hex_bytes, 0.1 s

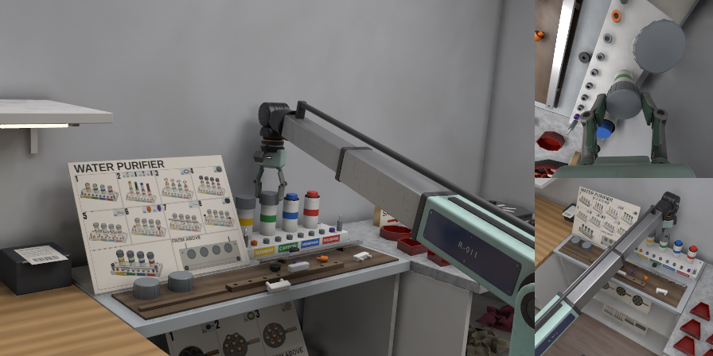R 26 350 1731, 0 100 0, -94 0 34, 55. Base. Camera 495, 1 17 99, 100 -6 0

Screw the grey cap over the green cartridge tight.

80080080080080097486F800800800
